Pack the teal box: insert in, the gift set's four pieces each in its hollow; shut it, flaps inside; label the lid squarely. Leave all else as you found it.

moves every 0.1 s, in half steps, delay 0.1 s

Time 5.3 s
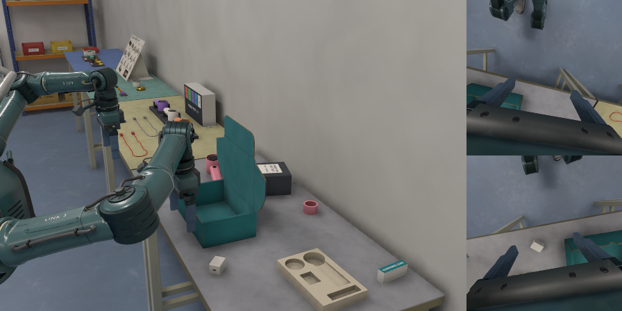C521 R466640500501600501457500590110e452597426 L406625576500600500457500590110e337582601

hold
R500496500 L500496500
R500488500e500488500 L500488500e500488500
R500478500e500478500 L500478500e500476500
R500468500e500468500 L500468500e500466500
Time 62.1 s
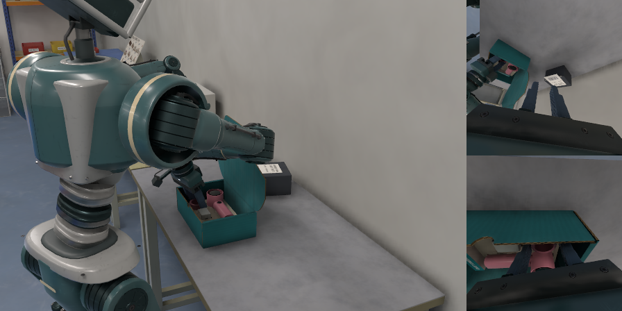C521 R469667571528594521440500580053e512598514 L468620637547579461564500577024e388580607

R500498500
hold
R500492500
R500480500
R500470500
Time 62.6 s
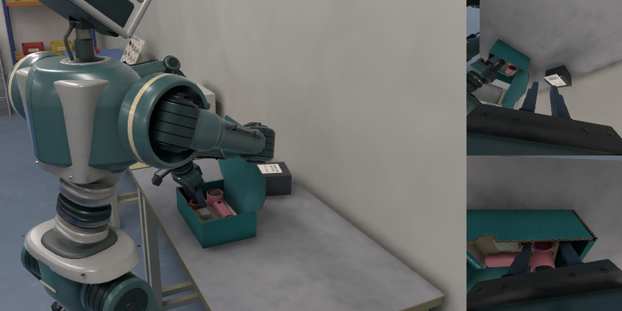C521 R469665571528594521440500580053e512597514 L468620637547579461564500577024e388580607

R500466500
R502462496
R510464485
R517466471498504501500
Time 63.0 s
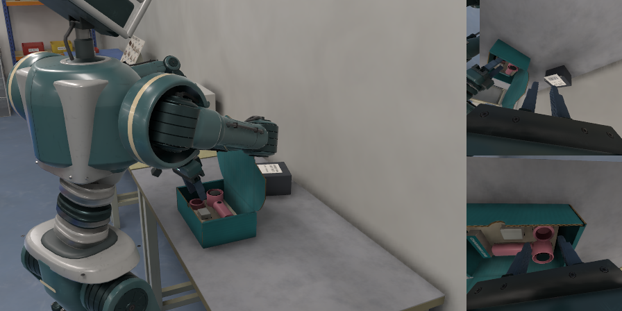C521 R470657570528594521440500580053e515593514 L468620637547579461564500577024e388580607

R522470459496510505500
R523476453494518509496
R523482453491524512500
R522486452490526515500
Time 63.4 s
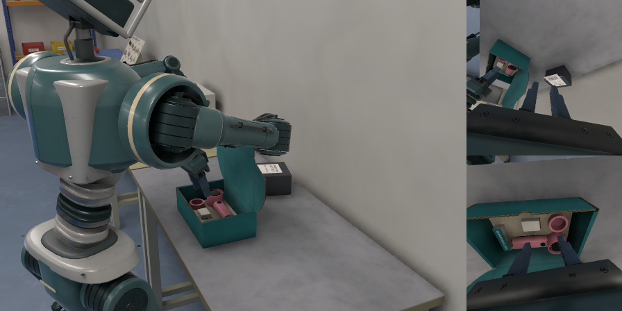C521 R475651560524596514451500587049e523591507 L468620637547579461564500577024e388580607

R524488451491528517500
R524488451491528517497
R523488449491528517500
R520490455493526516497
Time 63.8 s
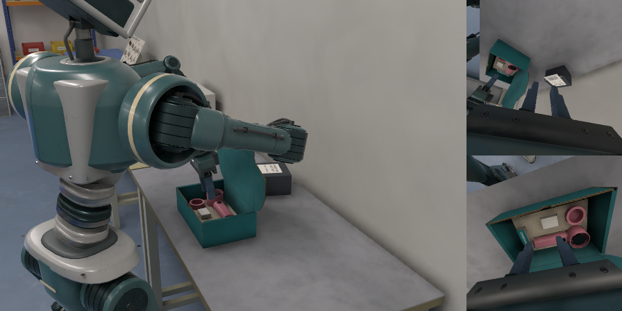C521 R480648549513599504470500595046e530592497 L468620637547579461564500577024e388580607

R516494465497520514500
R512496477498514508500
R505498490
R501500497
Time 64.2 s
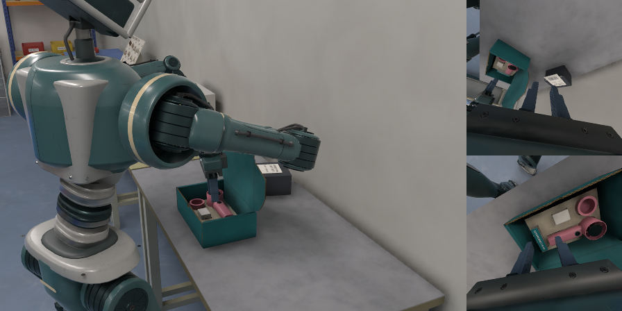C521 R483647544506600501481500598043e534592491 L468620636547579461564500577024e388580607

hold
hold
B500501499
B498504494
B496510487
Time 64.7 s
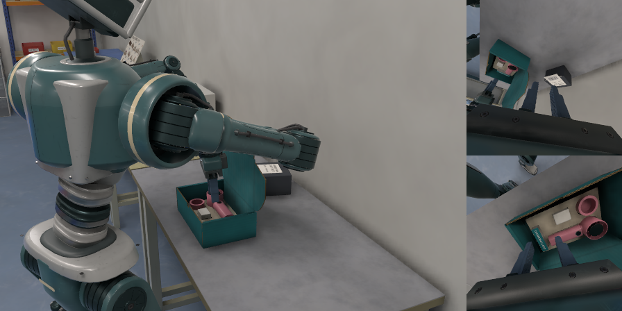C521 R483647543506600501481500598043e533592490 L469620636547579461564500577024e388580607

B493516479
B491521472
B490525466
B489529461
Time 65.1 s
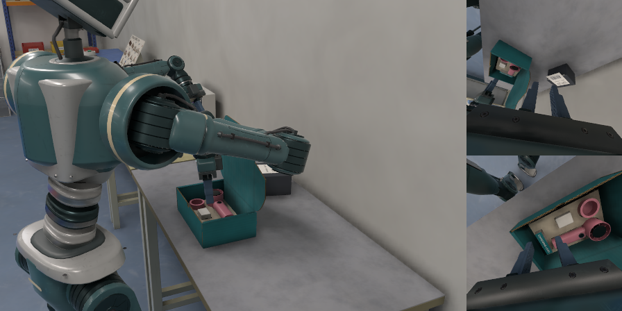C521 R478647541506600500489500599043e524592483 L472619635544579457570500571024e389580612

B487532457
B486534454
B486536452
B486537450
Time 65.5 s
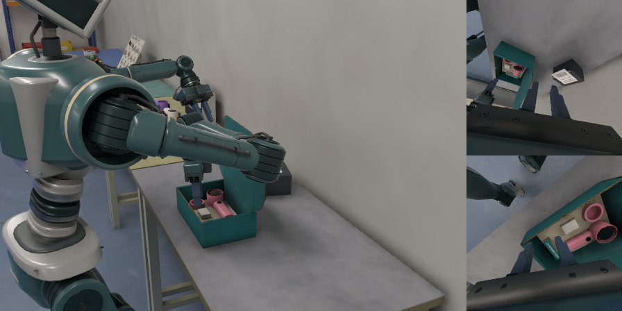C521 R470647537506600500503500600043e508592474 L477619631537579451580500560024e392580620

B486536452
B486535452
B487533455
B488530459
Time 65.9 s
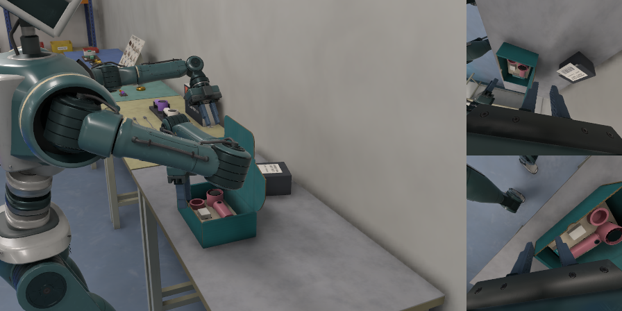C521 R463647535506600499516500599043e494592468 L482619627531579447587500550024e395580626

B489527464
B491523469
B493518475
R500500500501500502500 B494513482
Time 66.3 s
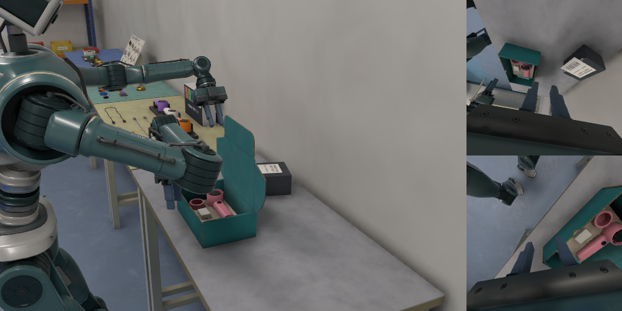C521 R456647534506600498527500596043e477592463 L485619623524579444592500539024e400580633

B496507490
hold
R502500499
hold
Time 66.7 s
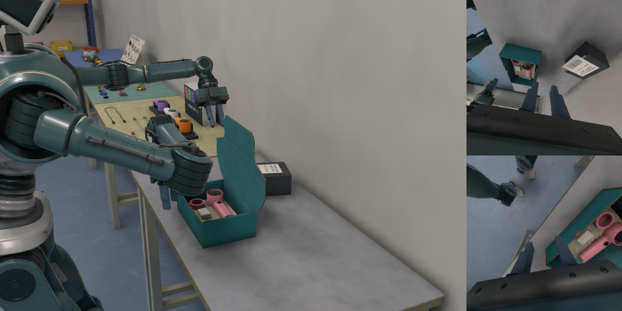C521 R454647533506600498529500596043e475592462 L486619622523579443593500538024e401580633

hold
hold
R511494496502506503500 L498506489
R527486491502512508497 L495512477
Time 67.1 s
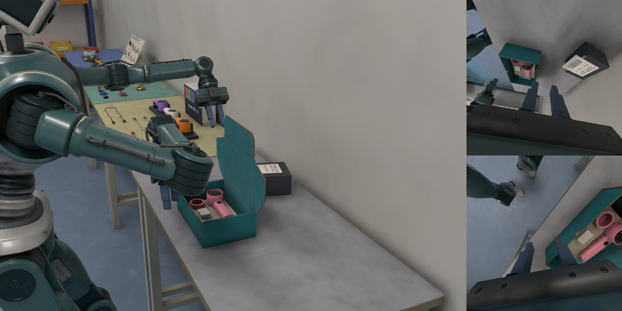C521 R455647533504600499531500595043e475592461 L486620621523579443593500538024e400581634

R546476486504518511500 L491520466
R560470483507524515500 L490524460
R569464479508528516500 L492522463
R572462480509530518497 L495514473
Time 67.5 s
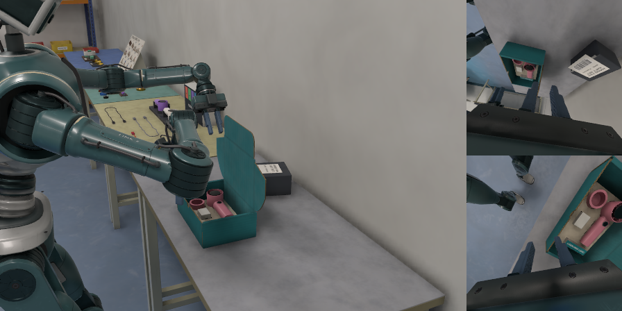C521 R466641530495600502544500590040e475590454 L484624614523579443593500538024e397583635

R574462479510530517500 L498508485
R574462479512530516497
R575462481514530515500
R576464482514530515497
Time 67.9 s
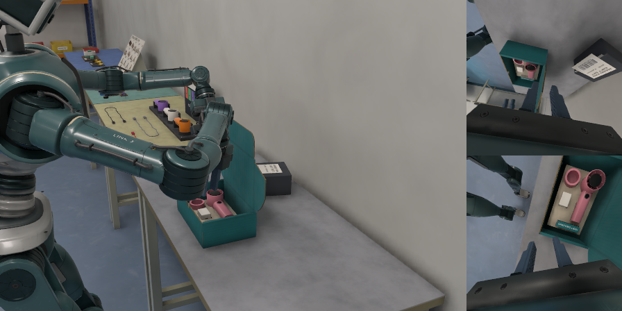C521 R482633525484598513564500577034e474586445 L483626611523579443593500538024e396585635

R576464482513530513500
R575464485514530512496
R577466488516530511500
R578470490516530511500
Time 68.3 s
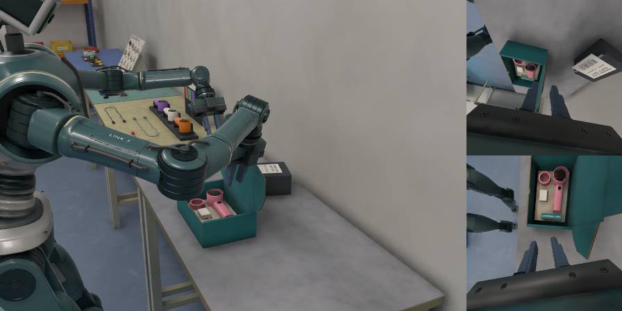C521 R501624521478593531581500558027e474583441 L483626611523579443593500538024e396585635

R575478497518528510500
R571486506517526509497
R557496510512522504500
R540500508508516502500
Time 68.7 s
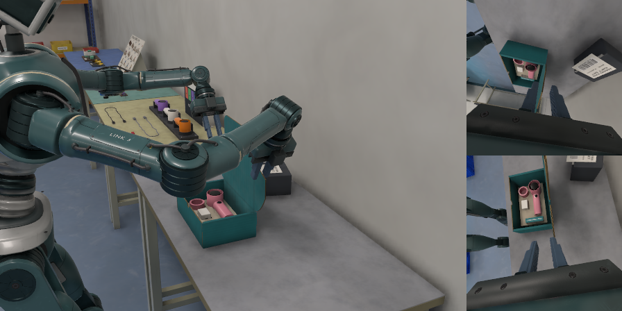C521 R517620522479587546591500541024e475583444 L484626611523579443593500538024e396585635

R520502506505508501500
hold
hold
hold
hold
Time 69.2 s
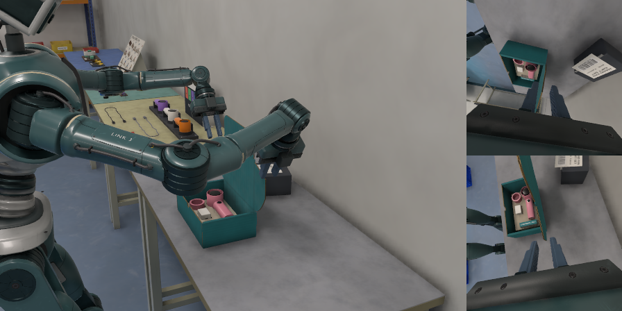C521 R519620523480585548592500538024e475583445 L484626611523579443593500538024e396585635

R499512505500500500497 L505506492500500500497
R497524514500500500497 L510512485502500499500
R496528516500500500497 L510518482502500499497
R494528518 L510524482
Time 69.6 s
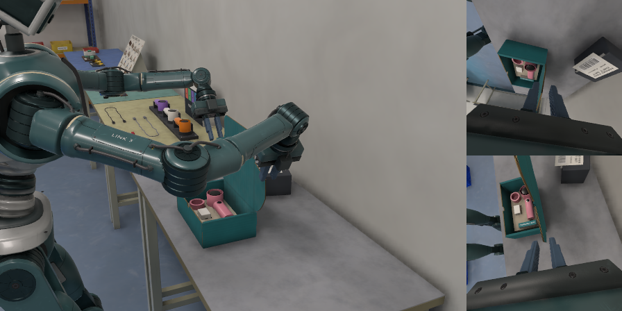C521 R519624525480585548593500538018e475585446 L485628609524579444593499538019e397586634

R493532519500500500497 L510532478500498500497
R491536520500502500500 L509534476
R488526512500512500497 L502524480500488500497
R486512504500526500500 L494512487500474500500
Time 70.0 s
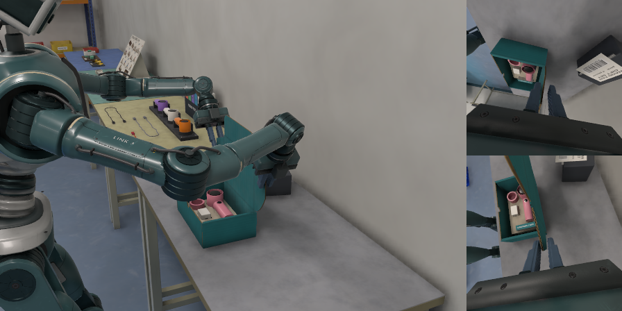C521 R517631529481585549593500536012e475587448 L487634605525579444592499539013e398589632

R485502498500534500497 L487502489500466500497e454498525
R484500496500536500500 L485500490500462500500e453492526
R482500497500538500497 L487500489499462498497
R481500500501538497500 L487500487501462497500
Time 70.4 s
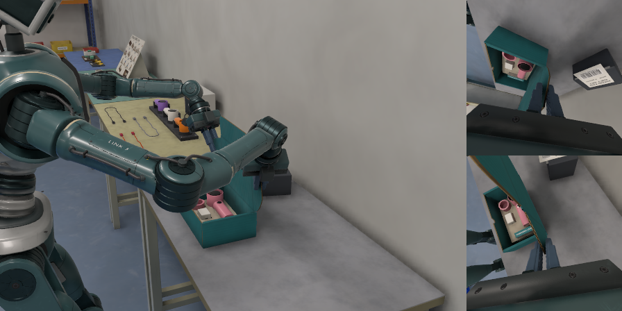C521 R513631528496585552600500509003e471589438 L484635602540579454576499564005e388589638

R483502499501540497500 L488500488501462497497
R483502499500540500500 L487500487501462497500
R484502500500538500497 L491500489501462497500
R482502501502538499500 L490500487499460498500
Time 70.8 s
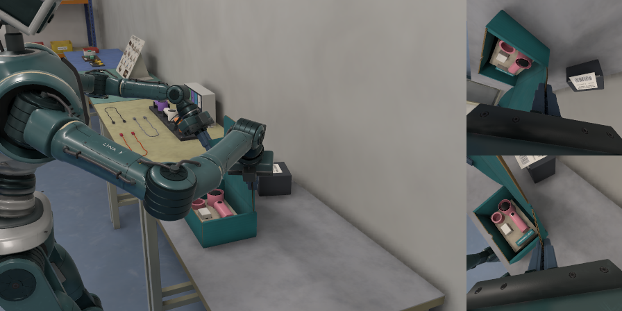C521 R509631528512584552598498480002e469589432 L481635599553578468555497583002e381588641

R483502503502540499500 L492500486499460498500
R483502503500540500506 L492500486501462497506
R484502505500538500500 L494502487501462497500
R483502506502538499510 L496502486499462498500
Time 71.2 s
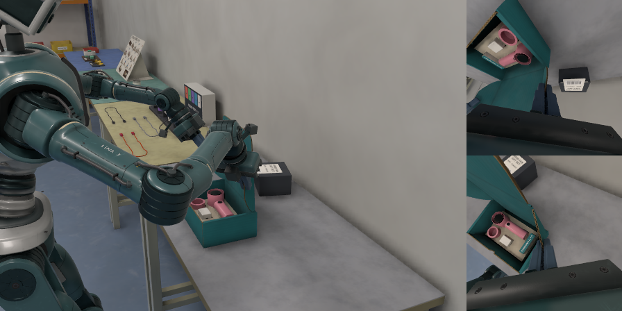C521 R505632529528583548588498452003e468591431 L479635596562577484528496596002e379590640

R484504508502538499504 L496500486500462496500
R481504511502536499500 L495500484500462496500
R479504515502534499500 L496500481499462494500
R479504515502530499510 L498502480499462494500e527526479
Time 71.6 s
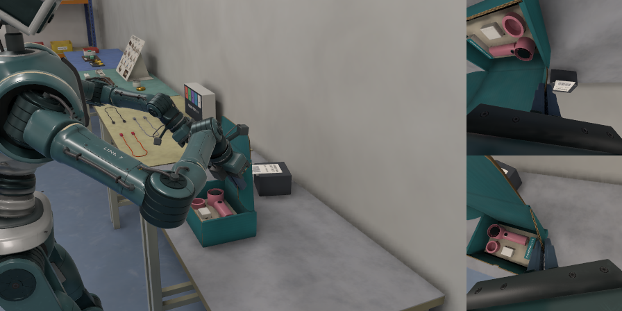C521 R501632531541582540572498430004e468594435 L478636592567575503499496600002e383596637

R479504515502522499500 L498504480499464491500
R478506513503512501511 L498504480500466488500
R476508514 L496508479500466484500
R477510512502498499506 L495508480500468481500
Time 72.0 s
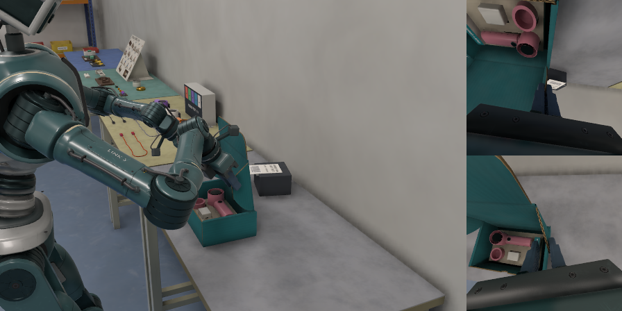C521 R497634534545582536563499423020e468598439 L477637588569568522472498596002e388604631

R474514511501490497500 L493512481501472478500
R472518508502482496503 L493514481504476476500
R471522499505474492500 L490520483507484473500
R473526493508468490500 L486522488510494470500e483526487
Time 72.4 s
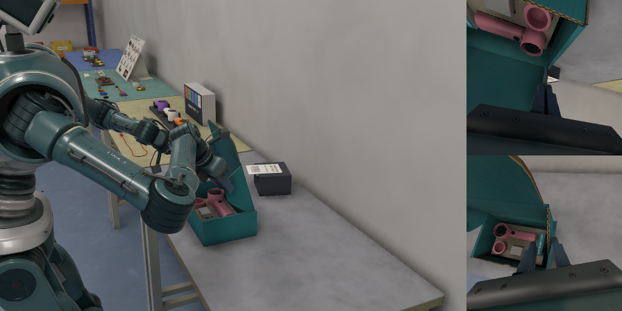C521 R492636536544580541570498429030e467599438 L476639585574556537455502589002e389611625

R475526489509464492500 L483524491516504472500
R480526486508464493500e481484449 L485524495517510474500
R483524487506468494500 L489522497517510478500
R488520488505476497500 L491520496515510482500
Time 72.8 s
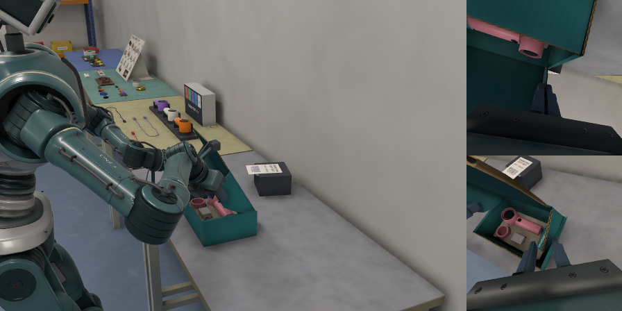C521 R486642533536574557587496451030e462597425 L472644584586532539458502591002e382616623

R494512494503486498500 L493512497511506491500
L497506499
hold
hold
R496494486500500500503
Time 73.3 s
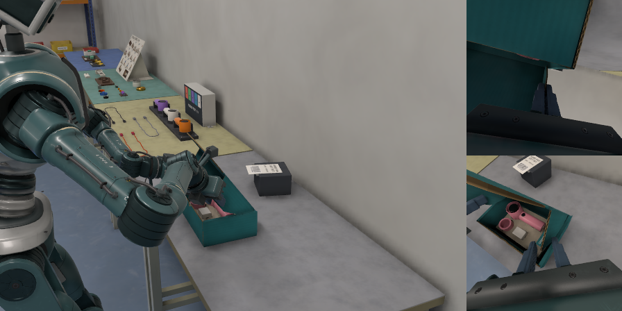C521 R486644532533572561590496457030e461597423 L472646584588527538460501592002e381617623

R490490468500500500508
R483484449
R483476440498500501505
R497466453490492503500
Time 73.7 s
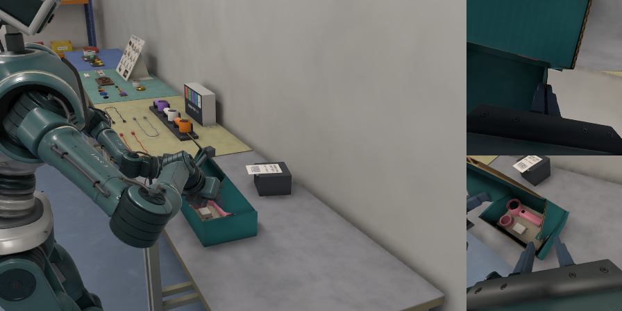C521 R483642526533572561590496457038e458593417 L472646584588527538460500592002e381617623

R515458475483484506500
R527456498476478507500
R533458513474474507505
R537458519474474504500
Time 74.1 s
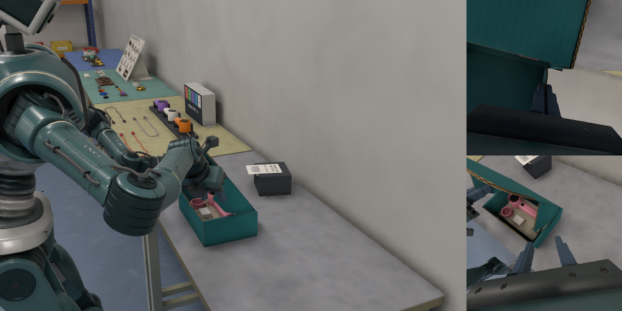C521 R487632520523582553595494469047e461584417 L471646584588527538460500592002e381617623

R537460519476474503500
R536460518475474501500
R535460519474474499504e540470562
R529462520476476498500
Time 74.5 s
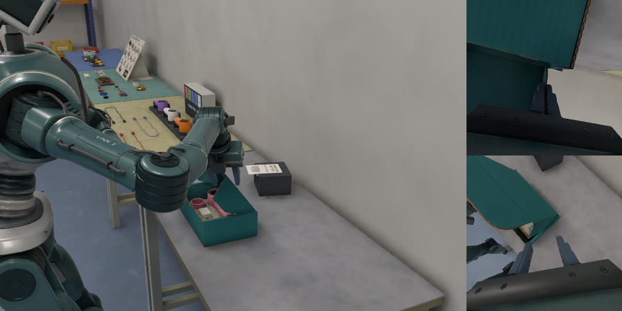C521 R495623524512591540599491491052e471579430 L471646584588527538460500592002e381617623

R521466523476476496500
R512470528475474494500 L502500499500500500500
R505474532475474494500
R500476535477474493500
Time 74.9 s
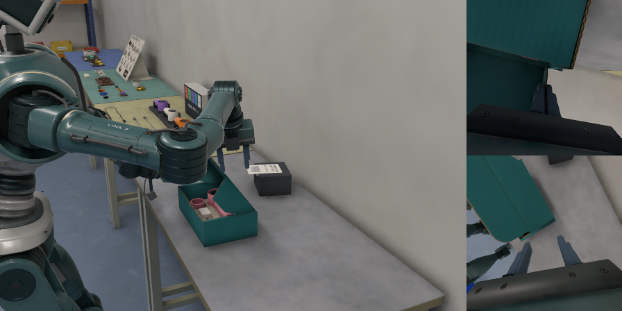C521 R498616529509597524599488512052e477573445 L471646584588527538460500592002e381617623

R495478538478474490500
R487482548479476489500
R479486557483480491500
R468496566490488495500
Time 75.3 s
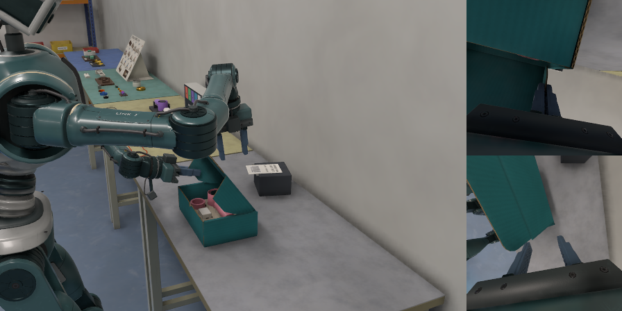C521 R497612537512599511594485531052e479569457 L471646584588527538460500592002e381617623

R461504568
R462510558
R467512539
R467518515
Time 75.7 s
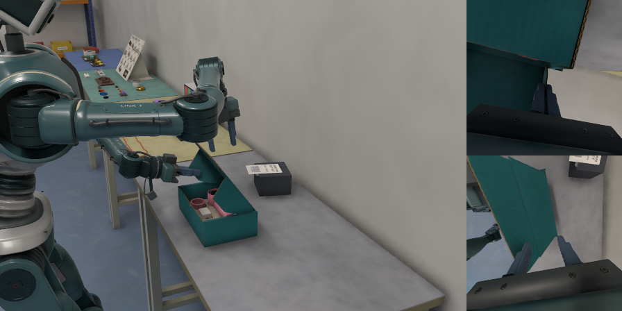C521 R488613552514599506592485536052e479568474 L471646584588527538460500592002e381617623

R466526495
R469534488
R473542490
R481550493
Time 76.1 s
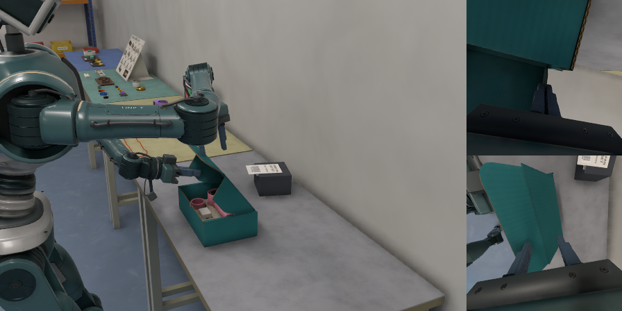C521 R482618552515599507592484536051e479571472 L471646584589526538460500592002e381617623

R491552496
R500554500
R508552505
R513546506
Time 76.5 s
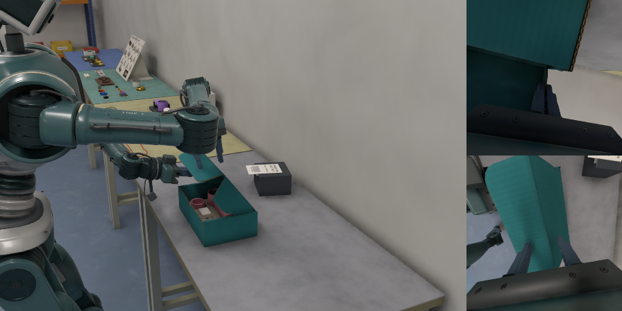C521 R482627551514599507592484536051e478576472 L471646584589526538460500592002e381617623

R515538505
R511524503
hold
R504506500 L500500500
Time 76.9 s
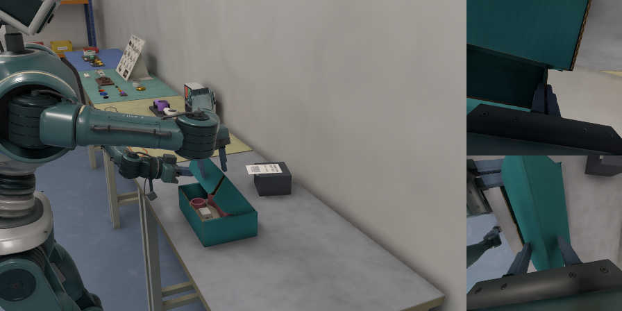C521 R483633553514599507592485536052e478578473 L472646584588527538460500592002e381617623

hold
L500500500502500499511
hold
hold
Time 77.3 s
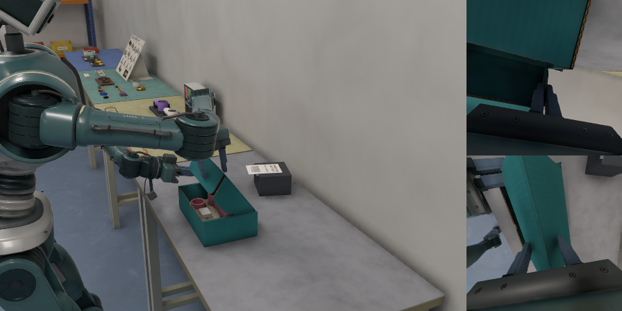C521 R483633553513599507592485536052e478578473 L472646584589527538461500592013e381617623

hold
L496502498500500500506
L487502494
L473500490
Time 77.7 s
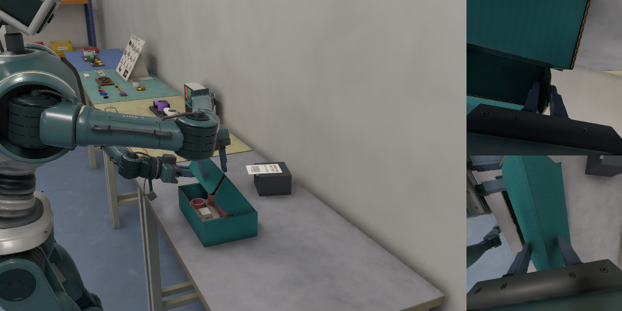C521 R483633553513599507592485536052e478578473 L471646584589527538461500592019e381617623

L456500485
L447500483e479506504
L444500492e476500510
L449498508e468492517
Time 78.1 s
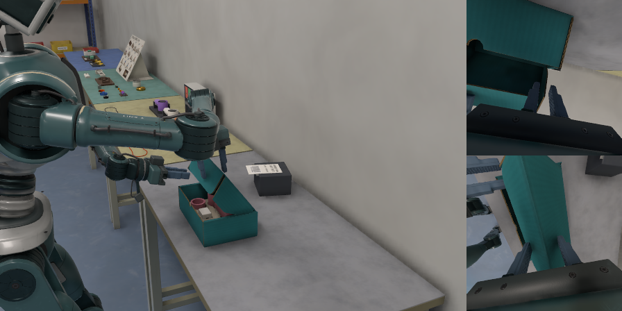C521 R483633553513599507592485536052e478578473 L459646580589527538461500592019e375618624

L459496529e463480527
R503506498501500497500 L472496550e461468535
R498514497504500491500 L477496558e457460538
R491522494506500482500 L479494555e459458536
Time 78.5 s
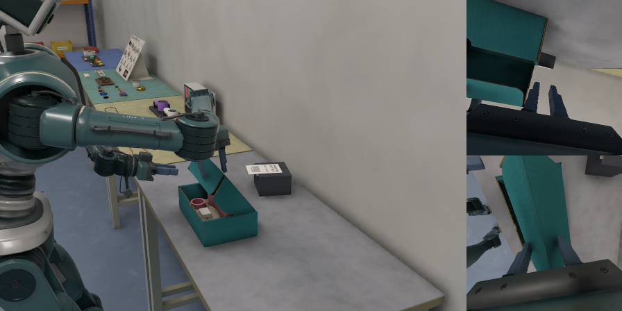C521 R483633553515599508592483536052e478578473 L452645588589527538461500592019e369614629

R485530490509502476500 L481494546
R484536489510502470500 L487496536
R485536490512500469500 L495498519
R488538491511500468500 L499500505
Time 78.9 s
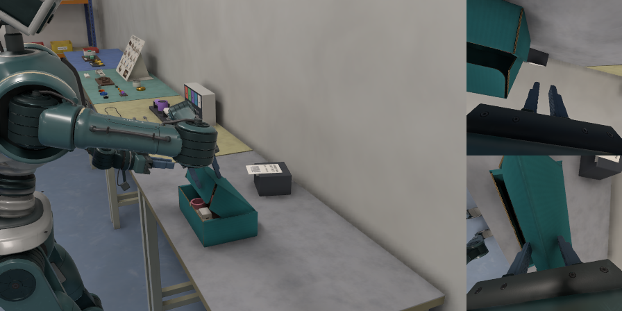C521 R479640551535592515586462534052e478582469 L449644597589527538461500592019e361606636

R488538491513502467500
R489538493512502469500
R490536495507500481500
R491532494
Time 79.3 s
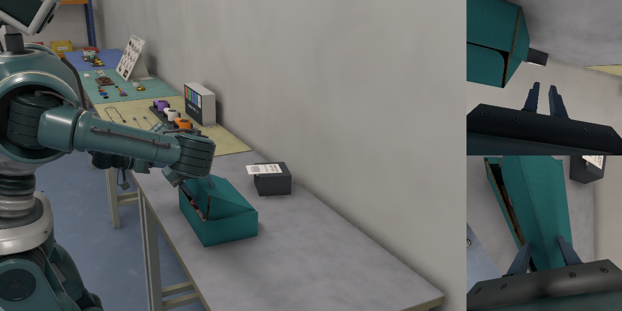C521 R476648550553582522576443529053e476588469 L449644597588527538460500592019e361606636

R491524494496500512500
R492516495488500526500
R494512494486500532500
R492512495486500534503
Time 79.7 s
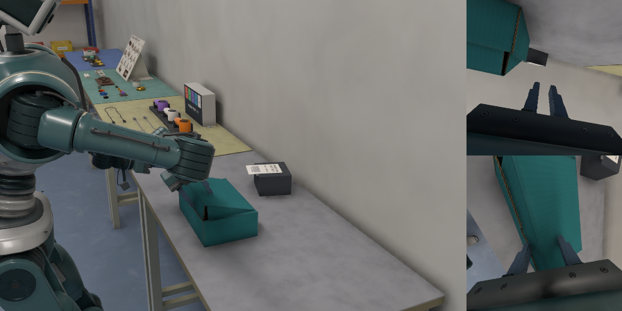C521 R474651549540590517584456533052e476588469 L449644597588527538460500592019e361606636

R492512495487500536500
R492514495487500533505
R492518495489500528500
R493522497492500521500
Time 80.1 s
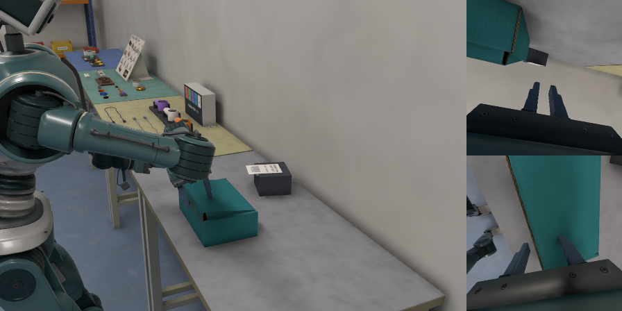C521 R472654548518598508591480536060e476588470 L449644597588527538460500592019e361606636

R495520496496500512500
R496518498
R496516498499500503500
R496514498
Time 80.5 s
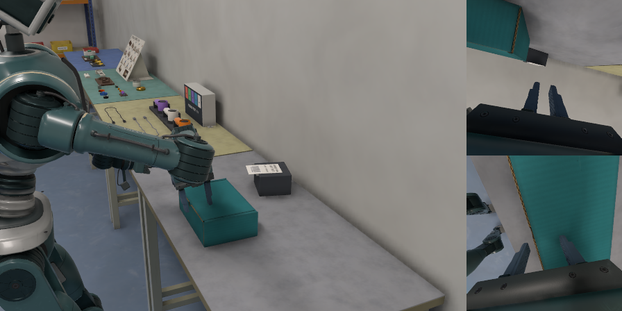C521 R472657548513599507592486536060e475590470 L449644597588527538460500592019e361606636

R497510499
hold
hold
hold
R499488498 L512506504501504509500
